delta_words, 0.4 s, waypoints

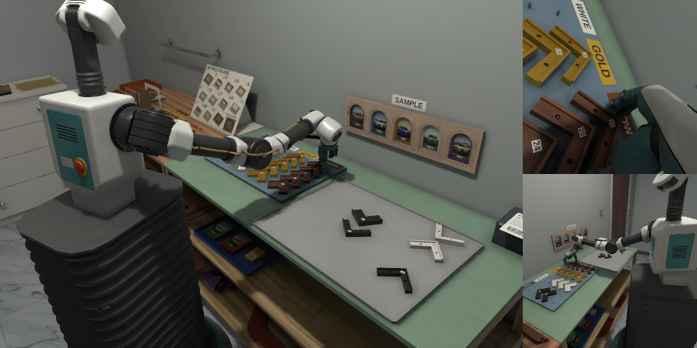R 199 722 1376, 1 100 2, 10 -2 100, 69, tips 16 5 125, 24 88 125, 6 88 125, -10 42 56, -22 42 51. Base. Camera 754, -3 47 88, 100 6 0

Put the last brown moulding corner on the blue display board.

R down 9 near 1 tipaway 0 close 15t501538494i499482499m499481497r500500500l500500500 B500500500
